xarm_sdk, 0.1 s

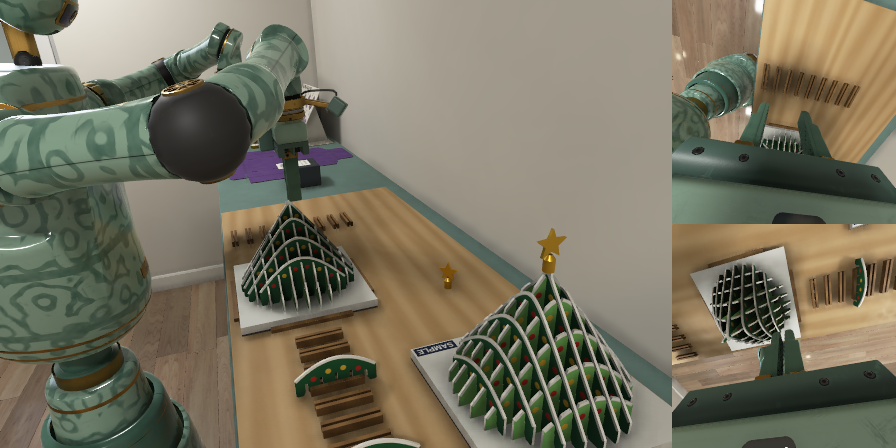R 440 -147 246, 0 1 -100, 0 -100 -1, 5. L 380 280 277, 0 0 -100, 100 0 0, 40. Base. Camera 347 -852 472, 20 90 -38, 97 -25 -8
right.set_servo_cartesian([439.6, -146.6, 246.2, -179.5, -0.3, 0.2])
right.set_gripper_position(36)
left.set_servo_cartesian([380.3, 280.4, 276.8, 179.9, 0.2, 90.3])
left.set_gripper_position(312)
base.move(0.0, 0.0, 0.0)

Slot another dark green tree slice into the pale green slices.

right.set_servo_cartesian([441.0, -201.3, 234.8, -179.9, -0.1, 0.3])
right.set_gripper_position(57)
left.set_servo_cartesian([380.2, 280.1, 277.0, 179.8, 0.1, 90.3])
base.move(-0.1, 0.1, 0.0)
